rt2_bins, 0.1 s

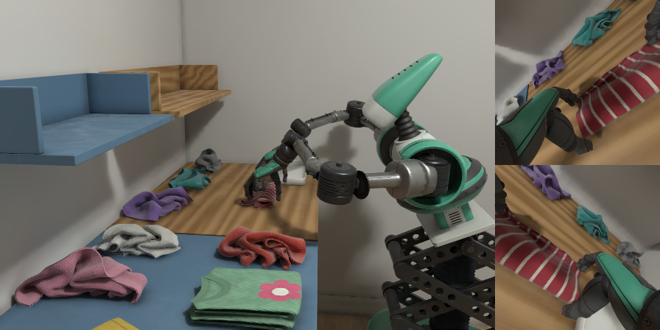R 608 -196 39, 0 1 -100, 100 -1 0, 79, tips 15 0 124, 24 94 125, 6 94 125, -10 40 66, -21 39 60. L 612 34 37, -1 0 -100, -100 6 1, 80, tips 15 0 124, 24 -94 125, 6 -95 125, -10 -40 66, -22 -39 60. Base. Camera 437 1544 511, 15 -96 -23, -99 -15 0

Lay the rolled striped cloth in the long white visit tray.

0 128 128 124 128 128 128 44 128 128 128 128 128 128 128 128 128 128 128 128 128 128 128 128 128 124 128 128 128 41 128 128 128 128 128 128 128 128 128 128 128 128 128 128 128 128 128 128
